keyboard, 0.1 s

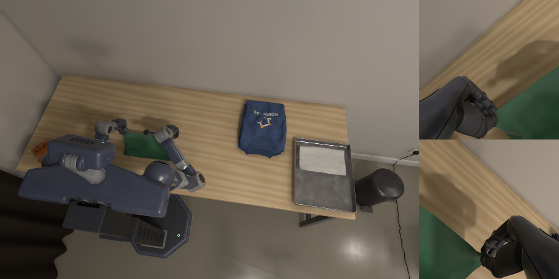R -251 1335 636, -1 99 -11, 14 11 98, 0, tips 15 35 123, 21 49 125, 4 49 125, -12 47 122, -28 49 109. L -529 1335 675, -2 99 -11, -14 -11 -98, 0, tips 15 -35 124, 21 -49 125, 4 -47 125, -13 -47 122, -28 -49 109. Base. Camera 1460, -1 91 42, 100 1 0

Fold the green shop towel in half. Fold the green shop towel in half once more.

R> d2 f9 w12 k2 L> d2 f8 w12 k2
